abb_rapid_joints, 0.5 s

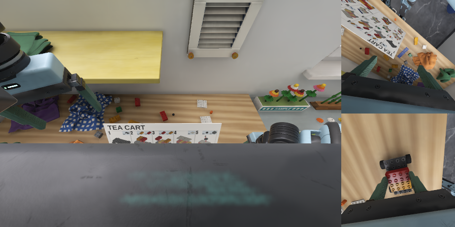R joints 85 82 -111 133 -120 64 -33, 254 -359 67, 0 1 -100, -100 -1 0, 57. L joints 128 61 -80 139 -58 100 -74, 257 235 402, 0 -1 -100, -40 92 -1, 110. Torso joints 492. Base. Head 0 57. Camera 116 2 622, 55 0 -84, 0 -100 0
T_ROB_R: MoveAbsJ [85.5,82.5,-110.9,132.9,-120.2,63.8,-32.5], vmax, fine, tool0;
T_ROB_R: g_MoveTo 56.8;
T_ROB_L: MoveAbsJ [128.3,60.6,-79.6,139.1,-57.5,100.5,-73.7], vmax, fine, tool0;
T_ROB_L: g_MoveTo 110.0;
Set_torso [491.7];
Set_base [0.0,0.0,0.0];
Set_head [0.0,57.0];

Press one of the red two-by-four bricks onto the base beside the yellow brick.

T_ROB_R: MoveAbsJ [85.0,82.6,-111.0,132.7,-120.7,63.3,-32.6], vmax, fine, tool0;
T_ROB_R: g_MoveTo 41.7;
T_ROB_L: MoveAbsJ [128.7,60.4,-79.3,139.0,-57.2,100.6,-73.6], vmax, fine, tool0;
Set_torso [490.6];
Set_head [0.1,56.8];
